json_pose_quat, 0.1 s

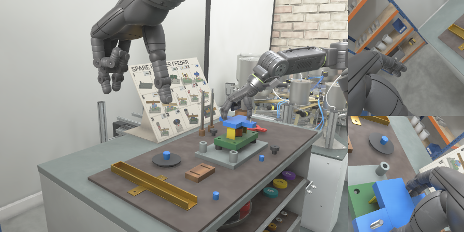R 474 -117 115, 0 3 -100, 81 59 1, 59, tips 13 6 105, 20 79 106, 5 75 106, -9 36 47, -18 35 43. L 300 454 324, 0 0 -100, -100 0 0, 81, tips 13 11 103, 20 -89 104, 5 -90 105, -9 -33 58, -18 -33 52. Base. Camera 29 688 397, 64 -71 -29, -75 -67 0
{"right": {"position": [0.474, -0.117, 0.115], "rotation": [0.008, -0.452, -0.892, -0.011], "gripper": 0.059, "thumb": [0.013, 0.006, 0.105], "index": [0.020, 0.079, 0.106], "middle": [0.005, 0.075, 0.106], "ring": [-0.009, 0.036, 0.047], "little": [-0.018, 0.035, 0.043]}, "left": {"position": [0.300, 0.454, 0.324], "rotation": [0.001, 0.707, -0.707, -0.002], "gripper": 0.081, "thumb": [0.013, 0.011, 0.103], "index": [0.020, -0.089, 0.104], "middle": [0.005, -0.090, 0.105], "ring": [-0.009, -0.033, 0.058], "little": [-0.018, -0.033, 0.052]}, "base": [0.000, 0.000, 0.000]}

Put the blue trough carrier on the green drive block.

{"right": {"position": [0.474, -0.118, 0.114], "rotation": [0.009, -0.452, -0.892, -0.011], "gripper": 0.045, "thumb": [0.014, 0.006, 0.105], "index": [0.020, 0.078, 0.106], "middle": [0.005, 0.074, 0.106], "ring": [-0.009, 0.035, 0.047]}, "left": {"thumb": [0.013, 0.010, 0.103], "ring": [-0.009, -0.034, 0.055], "little": [-0.017, -0.033, 0.050]}}
